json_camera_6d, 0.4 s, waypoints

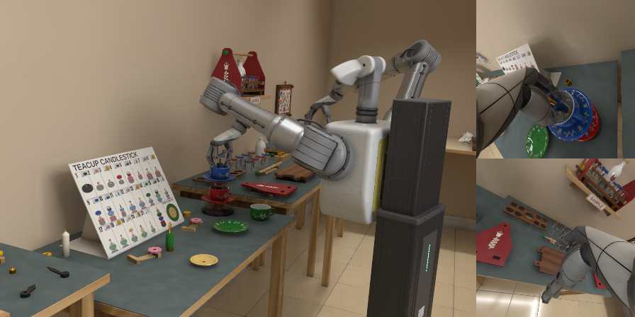R 353 -140 2126, -5 98 18, -76 -15 63, 104, tips 9 -10 133, 25 112 135, 7 113 135, -11 113 131. L -70 23 1890, -4 98 19, 95 -2 31, 29, tips 15 -28 134, 25 -73 135, 7 -73 136, -11 -44 72. Base. Camera 570, 5 -98 -19
{"right": {"position": [0.353, -0.140, 2.126], "rotation": [-0.646, 0.109, -0.756, -0.762, -0.154, 0.629], "gripper": 0.104, "thumb": [0.009, -0.010, 0.133], "index": [0.025, 0.112, 0.135], "middle": [0.007, 0.113, 0.135], "ring": [-0.011, 0.113, 0.131]}, "left": {"position": [-0.070, 0.023, 1.890], "rotation": [-0.305, -0.195, 0.932, 0.951, -0.018, 0.307], "gripper": 0.029, "thumb": [0.015, -0.028, 0.134], "index": [0.025, -0.073, 0.135], "middle": [0.007, -0.073, 0.136], "ring": [-0.011, -0.044, 0.072]}, "base": [0.000, 0.000, 0.000]}

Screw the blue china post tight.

{"right": {"position": [0.353, -0.140, 2.126], "rotation": [-0.646, 0.109, -0.756, -0.762, -0.156, 0.628], "gripper": 0.104, "thumb": [0.009, -0.010, 0.133], "index": [0.025, 0.112, 0.135], "middle": [0.007, 0.113, 0.135], "ring": [-0.011, 0.113, 0.131]}, "left": {"position": [-0.069, 0.019, 1.890], "rotation": [-0.748, -0.162, 0.644, 0.661, -0.102, 0.743], "gripper": 0.029, "thumb": [0.015, -0.028, 0.134], "index": [0.025, -0.073, 0.135], "middle": [0.007, -0.073, 0.135], "ring": [-0.011, -0.044, 0.071]}, "base": [0.000, 0.000, 0.000]}
